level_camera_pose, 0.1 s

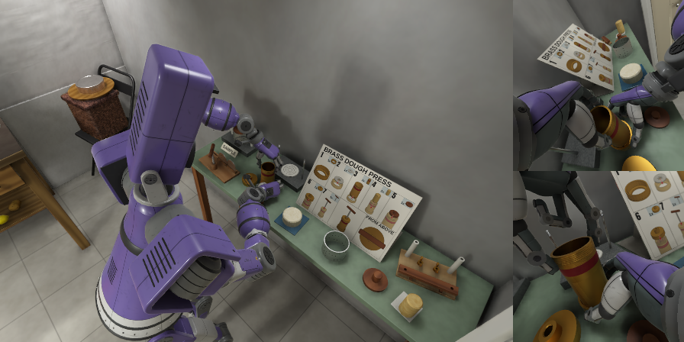R 39 986 895, -11 63 77, 99 0 15, 64, tips 16 6 125, 24 85 125, 6 85 125, -10 42 56. L 39 887 900, 1 100 0, -93 1 37, 54, tips 16 -11 124, 23 -80 126, 6 -80 125, -10 -43 55. Base. Camera 1854, -1 71 70, 100 1 0
R510746474489563577599500515064t500500500i500500500m500500500r500500500 L510722475501600500407501537054t500500500i500500500m500500500r500500500 B500500500

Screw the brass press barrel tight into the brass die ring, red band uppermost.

R510747474488563577599500515049t502539493i498479498m499480496 L510722475500600500425500566039t499476496i500510499m500511497
